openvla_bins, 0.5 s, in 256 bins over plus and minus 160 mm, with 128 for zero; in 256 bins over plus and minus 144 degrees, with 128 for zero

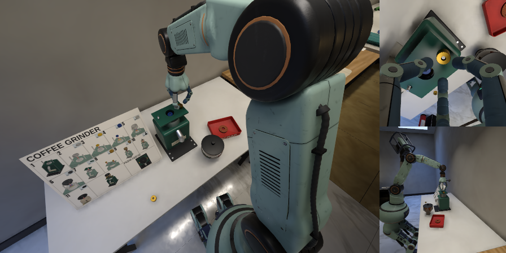R -48 -108 619, 0 60 80, 75 53 -40, 34, tips 0 -25 146, 22 12 147, -21 13 147. Base. Head -22 53. Camera 1453, 0 -60 -80

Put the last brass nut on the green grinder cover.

102 192 85 128 106 99 63 128 128 128 128 128 128 128 128 128 128 128 128 128 128
